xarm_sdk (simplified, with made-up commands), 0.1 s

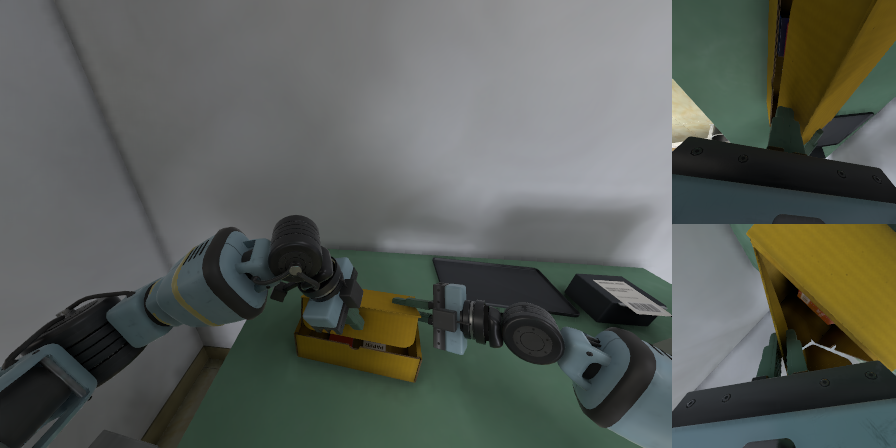R 553 -85 128, 43 85 -31, -57 -1 -82, 9. L 492 3 143, 18 -43 -88, 94 -18 28, 0. Base. Camera 205 10 499, 88 10 -47, 11 -99 0
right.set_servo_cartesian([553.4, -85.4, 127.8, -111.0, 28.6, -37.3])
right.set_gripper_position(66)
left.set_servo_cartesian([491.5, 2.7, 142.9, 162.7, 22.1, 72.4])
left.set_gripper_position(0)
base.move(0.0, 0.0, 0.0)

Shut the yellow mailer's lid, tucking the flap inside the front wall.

right.set_servo_cartesian([545.6, -83.7, 123.7, -106.3, 24.0, -34.7])
right.set_gripper_position(3)
left.set_servo_cartesian([490.4, 3.7, 123.5, 163.0, 21.7, 72.9])
left.set_gripper_position(2)
